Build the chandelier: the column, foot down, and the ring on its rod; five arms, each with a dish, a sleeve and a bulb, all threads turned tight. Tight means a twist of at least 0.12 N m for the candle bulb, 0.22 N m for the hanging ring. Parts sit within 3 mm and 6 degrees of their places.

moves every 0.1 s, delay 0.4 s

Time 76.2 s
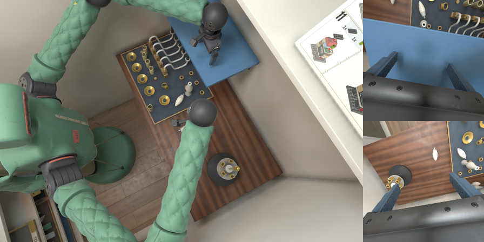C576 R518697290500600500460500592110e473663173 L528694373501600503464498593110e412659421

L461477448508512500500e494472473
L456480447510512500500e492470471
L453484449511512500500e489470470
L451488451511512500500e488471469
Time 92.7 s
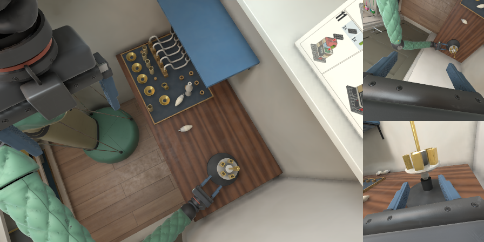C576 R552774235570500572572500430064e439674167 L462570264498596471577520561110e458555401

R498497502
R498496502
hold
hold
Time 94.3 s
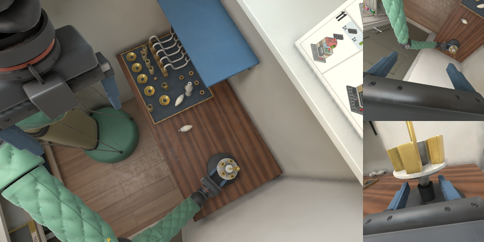C576 R567780251570500571571500430064e452683182 L463570264498596471577520561110e458555400

R499498501500500500460e507503511
R498498501500500500460
R498498501500500500460
R499498500500500500460
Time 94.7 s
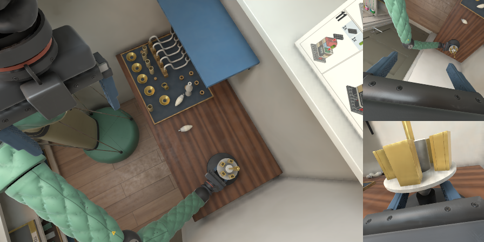C576 R571780254570500571571500430064e453684184 L462570264498596471577520561110e458555400

R499498501500500500469
hold
hold
hold
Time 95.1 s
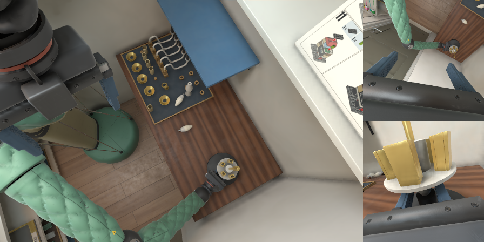C576 R571780254570500571571500430027e454683185 L463570264498596471577520561110e459555400

hold
R498495501
R498491501
R498488501
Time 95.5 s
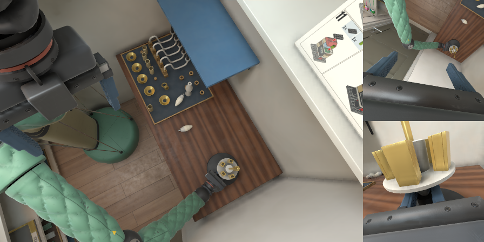C576 R571780254570500571571500430027e454683185 L463570264498596471577520561110e459555400

R498485502
hold
hold
hold
R499486502
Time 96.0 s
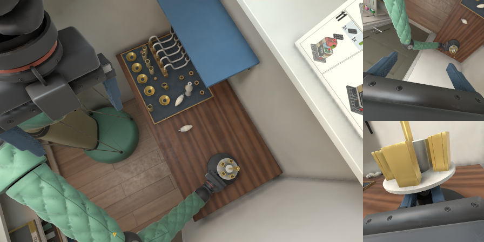C576 R571779254570501571571500430027e453682183 L463570264498596471576520561110e458554401

hold
R500486503
R499486505
R499486507
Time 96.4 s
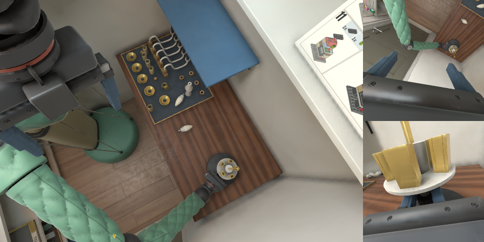C576 R570779254570502571571500430027e453682183 L463570264498596471577520561110e458554401

R499486507
R500486506
R501486505
hold
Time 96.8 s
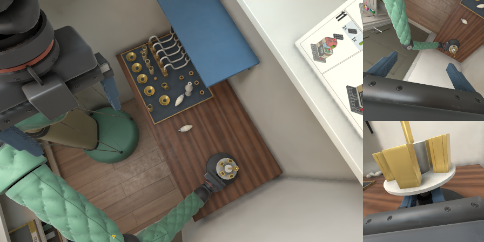C576 R570779255570502571571500430027e452682182 L463570263498596471577520561110e458554401

hold
R501485506501504498500
R501483509501509498500
R500483510501511499500
R501483510502511498500
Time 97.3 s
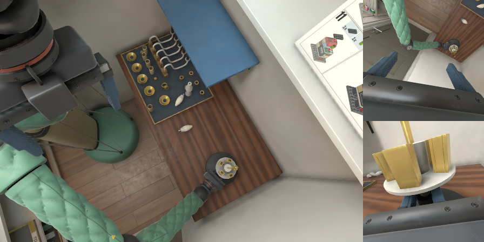C576 R569779255570502571571500430027e452682182 L463570264498596471577520561110e458554401

R501477509502511498500
R501477509502511498500
R501480508502511497500
R499485507502510497500
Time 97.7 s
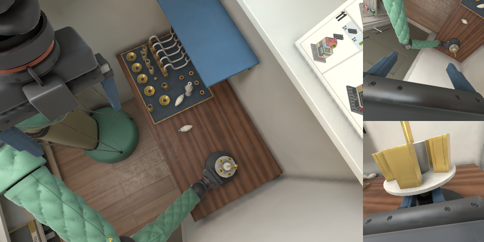C576 R569779257579503561561500421027e448685180 L463570264498596471577520561110e458554401

R499485507501510498500
R500485507501510498500e506512512
R500488507502508498500e507514514
R499492507502506498500e508514515
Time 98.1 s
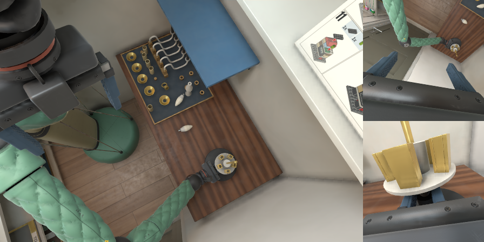C576 R568778260590502544544500410027e444690179 L463570264498596471577520561110e458554401

R500493504e509511514
R501495502e507510512
R500493500e507508510
R499493500e507506510
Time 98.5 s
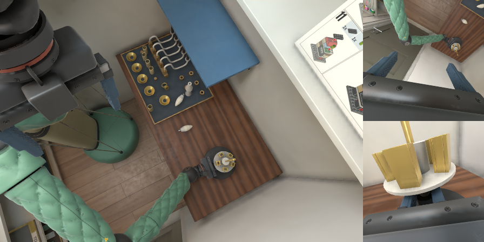C576 R568779262594502533533500406027e443694181 L463570264498596471577520561110e458554401

Re507505510
hold
R499499500500500499537
hold
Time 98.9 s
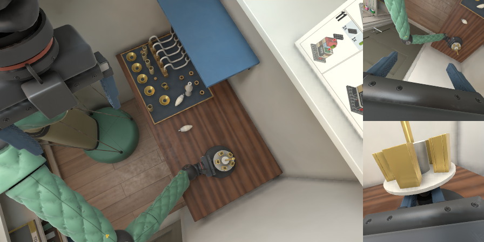C576 R568779263595501532532500405027e443695182 L462570264498596471577520561110e458554401

hold
hold
R496503500
R488501497
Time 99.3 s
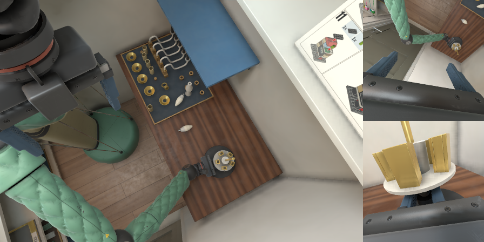C576 R568779263595500532532500405037e443695182 L462570264498596471577520561110e458554400

R478500494
R467498490e489496487
R460497488500500500500e486493484
R461496493500500502500
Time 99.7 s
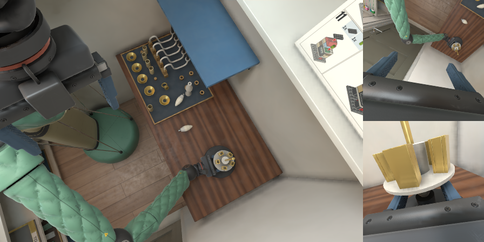C576 R566780262595500532532500405064e442695182 L463570264498596471577520561110e459555400

R468495502501500505497
R474493518510501511500
R477492534521502519493
R476491546531504525500e503501502
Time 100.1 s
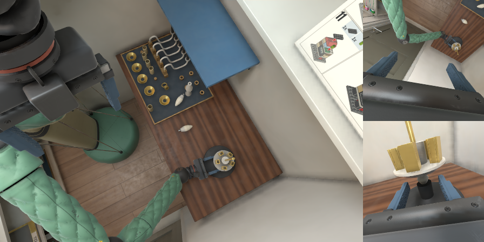C576 R553780258595501532532500405064e435692173 L462570264498596471577520561110e459554400

R475491552535507527497e506505507
R474491556538510529500e508509511
R475491553537513529496e509511514
R475490555538516530500e511514518
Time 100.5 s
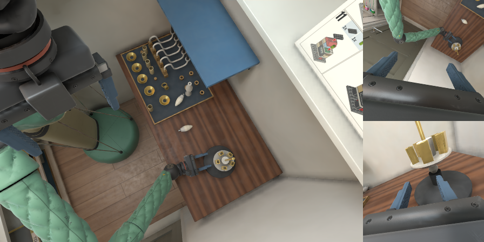C576 R542777267594514531526528408056e433690171 L463570264498596471577520561110e459555401

R476489556538519530500e512518521
R478488555536522529500e513522525
R479487555535524530495e513525530
R479487555533526529500e512528535
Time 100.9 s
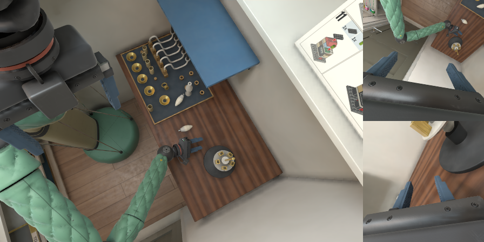C576 R531774291588537530488578439049e436695176 L462570264498596471577520561110e459555400

R480486554530529527500e511532540
R482484555527530526500
R484482556526531526500
R486482555523531524500
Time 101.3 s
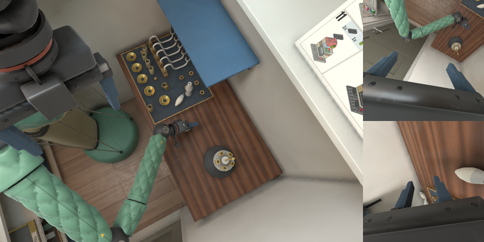C576 R521769319574561528435575508044e440706188 L463570264498596471577520561110e459555400

R488482556520532522500e507536565
R493483554516529519500e507530567
R496485552513526516500e505526567
R499492541509519511500e504518554
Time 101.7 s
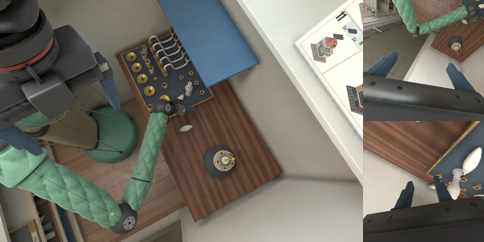C576 R515763340561576524429538559044e443723211 L462570264498596471577520561110e459555400

R502497528505510506500
R501499514502504502500
hold
R499498500
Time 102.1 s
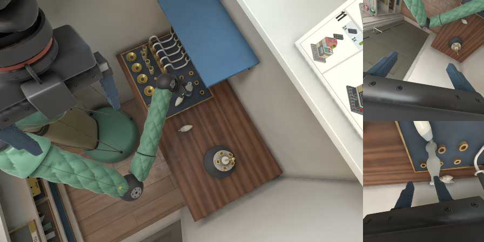C576 R512757363547586520455504589044e445735238 L463570264498596471577520561110e459555399

hold
R500500502
R504508502
R508516501
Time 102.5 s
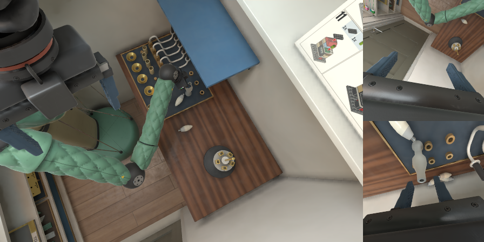C576 R513757368546587520461500592044e445736242 L462570264498596471577520561110e459554399

R510520502
R509518504
R504511503
hold
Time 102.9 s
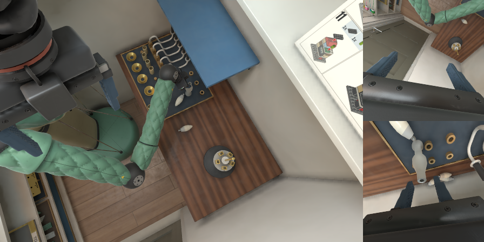C576 R515759368546587520460500592044e445736242 L462570264498596471577520561110e459555399

hold
R499498501500500500470
hold
hold
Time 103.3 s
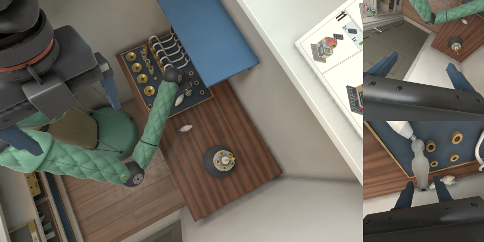C576 R518766369546587520460500592044e444737243 L463570264498596471577520561110e459554399

hold
hold
hold
R498488498
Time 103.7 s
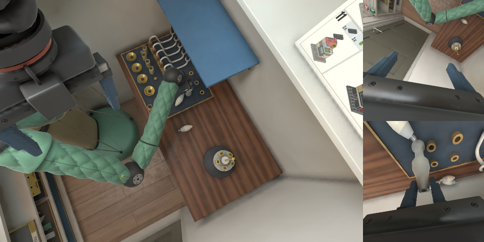C576 R518766369546587520460500592024e444737243 L462570264498596471577520561110e459555399

R499477493
R503469479e509487483
R506466465e509483470
R510464455
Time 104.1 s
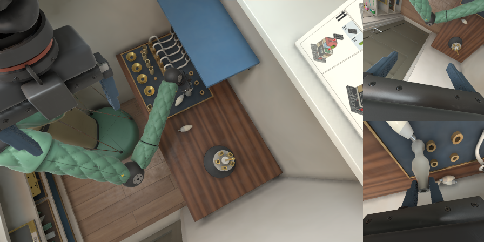C576 R518763368546587520460500592024e445737243 L463570264498596471577520561110e459555399

R513464452
R516465452499501500500
R518466453499502500500
R521465453500502500500
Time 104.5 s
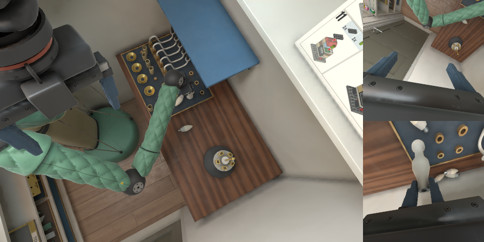C576 R522749351546587520460499592024e447731231 L462570264498596471577520561110e459555399

R522466454500502500500e504476468
R523466454500503499500e504475470
R524465455500503499500
R524465456500502500500
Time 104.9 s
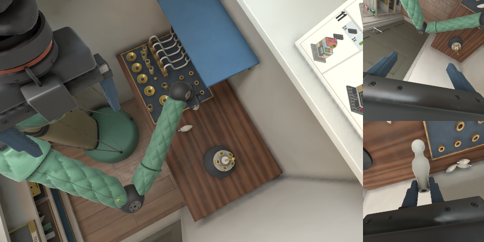C576 R530734330546587519462499593024e448722215 L463570264498596471577520561110e459555399

R525463456500502500500
R524463458500503500500
R524461458499503500500
R523461459499502500500
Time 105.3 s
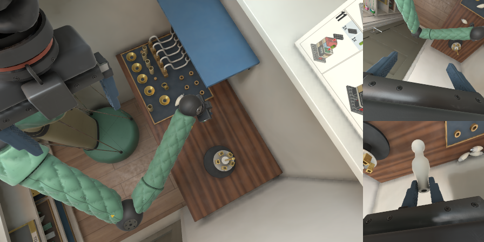C576 R541719310547587518466499594024e448711202 L463570264498596471577520561110e459555400

R523460459500502500500
R521460459500502499500
R519462459500502499500
R515467465e504480490
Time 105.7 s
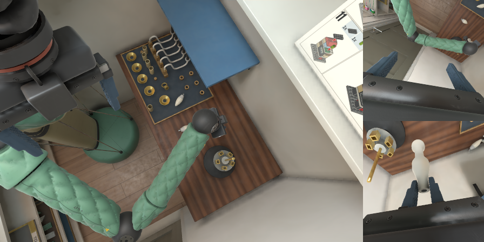C576 R551705293547587516469500595024e450701193 L463570264498596471577520561110e459554400

R511473472e504483492
R507480481
R504490489499501500500
R502494496
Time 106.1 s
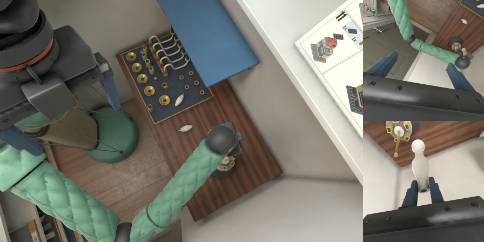C576 R561688273548587515471499596024e450691186 L462570264498596471577520561110e459554400

hold
hold
hold
hold
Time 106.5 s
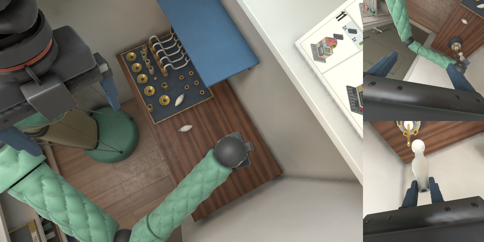C576 R563684268548587514472500596024e451688184 L463570264498596471577520561110e458555400

hold
R497497501
hold
hold
hold
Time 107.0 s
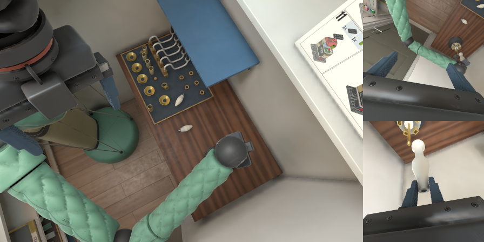C576 R563685268548587514472500596024e451688184 L462570264498596471577520561110e459555400

R500499493
R501501484
R501505484
R500509489
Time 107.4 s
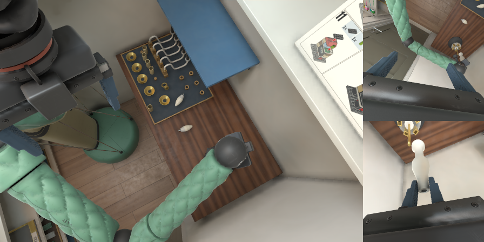C576 R563684268548587514472500596024e451688184 L462570264498596471577520561110e459555400

R500512494
R499511499
R498505502
hold
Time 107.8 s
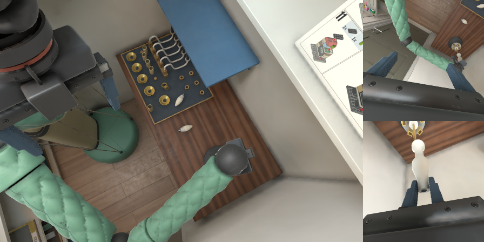C576 R564687262548587514472500596024e447688181 L462570264498596471577520561110e458555400

hold
hold
R499507501
R499518501
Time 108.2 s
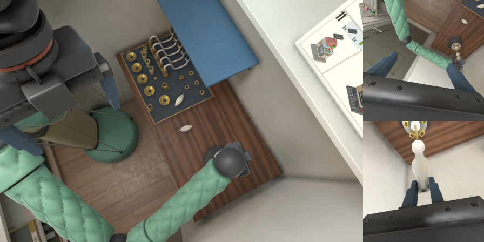C576 R564691262548587514472500596024e446689180 L463570264498596471577520561110e459555400

R498525501
R498528501
R499530501
R498531501
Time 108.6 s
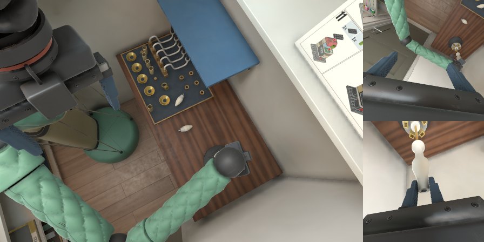C576 R564695262548587514472500596024e445691180 L462570264498596471577520561110e459555400

R498530501
R498529501
R498530501
R498529501
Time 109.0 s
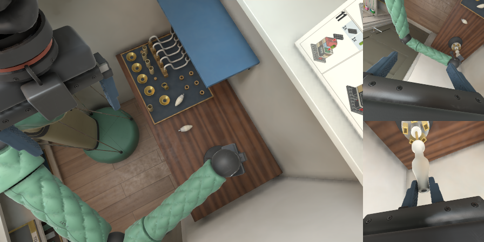C576 R564709262548587514472500596024e441696180 L463570264498596471577520561110e459555400

R498524501
R498516501500500500519
R498507501
hold
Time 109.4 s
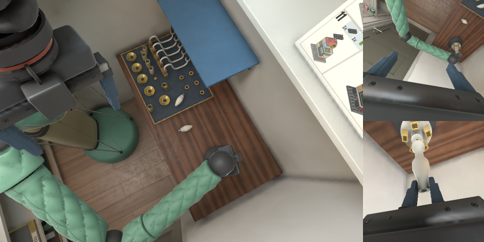C576 R564724262548586514472500596024e437701181 L462570264498596471577520561110e459555400

R498497501
hold
hold
hold
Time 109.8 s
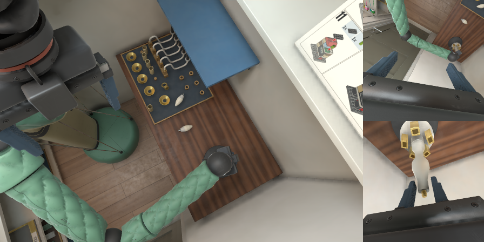C576 R564729262548586514472500596043e436702181 L462570264498596471577520561110e459555400

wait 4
R496487500
R492478499e504491497
R485477501
R477483506498500501500
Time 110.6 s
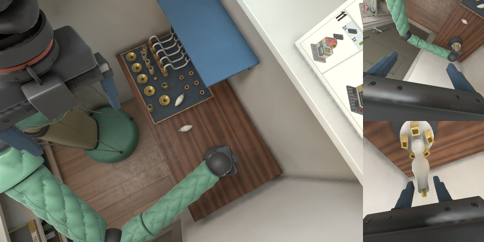C576 R564728262548587514472500596043e436702181 L462570264498596471577520561110e459555400

R469493517497501502500
R464502528497502502500
R462511538496502502500
R464517543495502503500
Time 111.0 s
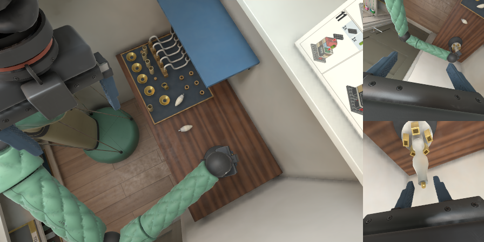C576 R558720262548587513472501596043e435698178 L462570264498596471577520561110e459555400

R467521547494501503500
R471522548494500503500
R475523548492495502500
R476524549489490503500
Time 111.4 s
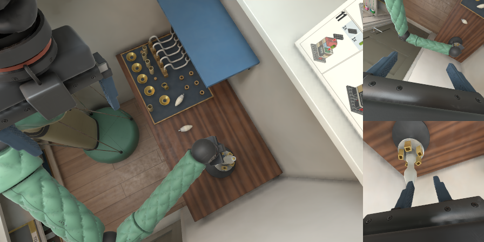C576 R544724275546589508474505597043e436704182 L462570264498596471577520561110e459555400

R478525549486485503500e523509535
R479526550485480504503e525505535
R480526549484477505500
R480526548484477506500
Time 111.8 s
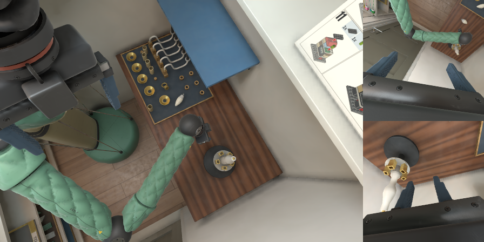C576 R533735295542591499470515594043e442712196 L463570264498596471577520561110e459555400

R479526549484475506500
R479526549484473507500
R478526548483472508500
R478526547484472509500e523496545
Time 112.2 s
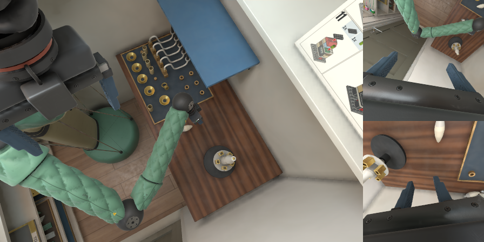C576 R523748320537592488438534571046e453715212 L463570264498596471577520561110e459555400

R475526548484471510500e522496548
R473526547485472510500e518497549
R470526545486472510500
R468525543486472511500
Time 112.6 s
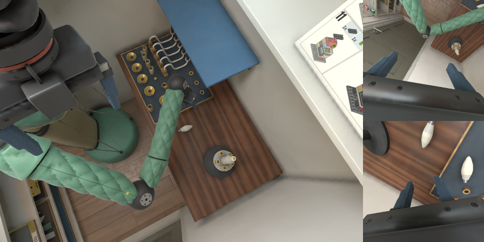C576 R514761341533592480412538529046e463714231 L462570264498596471577520561110e459554399

R465524540487474511500
R462522538488476511500
R460521533489478510500
R461519528491482509500
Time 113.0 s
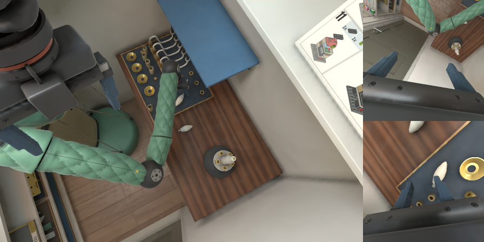C576 R503772358529592473404526487046e470714252 L463570264498596471577520561110e459554399

R470514518495489506500
R478509511498494503500
R489504505
R496500502500500501500
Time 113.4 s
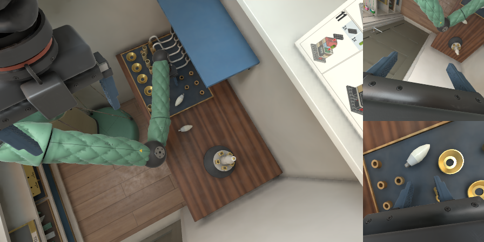C576 R486783375525590465415504448046e470715270 L462570264498596471577520561110e459554399

hold
R500498500500500500500
hold
hold
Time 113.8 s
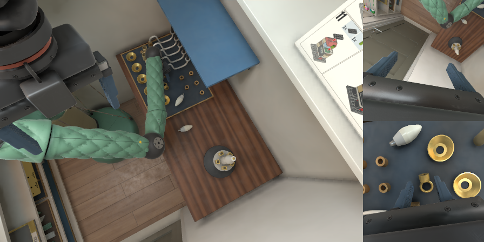C576 R480786378524590465417500444046e468717274 L462570264498596471577520561110e459554399

R499499500
hold
R499499499
hold
hold
